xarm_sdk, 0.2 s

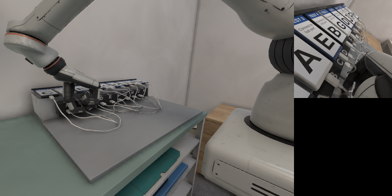R 645 178 36, -1 -5 -100, -2 -100 5, 0, tips 22 56 154, 26 79 158, 9 62 98, -14 58 87, -30 56 79. Base. Camera 123 427 254, 62 -74 -27, -76 -65 5
arm.set_servo_cartesian([645.1, 178.1, 36.1, 176.9, 0.7, -1.4])
arm.set_gripper_position(0)
arm.move_thumb(22.5, 56.2, 153.8)
arm.move_index(25.7, 78.7, 158.2)
arm.move_middle(9.5, 61.7, 98.2)
arm.move_ring(-14.0, 58.1, 86.8)
arm.move_little(-30.3, 56.3, 78.7)
base.move(0.0, 0.0, 0.0)

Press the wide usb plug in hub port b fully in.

arm.set_servo_cartesian([647.0, 179.1, 37.2, 176.9, 0.9, -0.9])
arm.move_thumb(25.5, 59.2, 151.8)
arm.move_index(27.7, 71.7, 153.2)
arm.move_middle(8.5, 61.7, 99.2)
arm.move_ring(-14.0, 58.1, 87.8)
arm.move_little(-30.2, 56.3, 79.7)
base.move(0.3, 0.0, 0.0)
